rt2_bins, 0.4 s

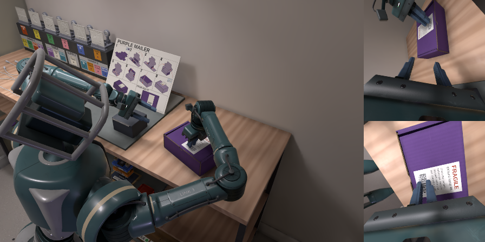R 503 -67 959, 2 26 -97, 100 -7 1, 11. L 454 131 1022, 59 -62 -51, -46 26 -85, 50. Base. Camera -134 -613 1726, 57 54 -61, 70 -71 2

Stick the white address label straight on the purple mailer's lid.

0 126 128 122 128 128 128 231 128 128 128 128 128 128 139 128 128 128
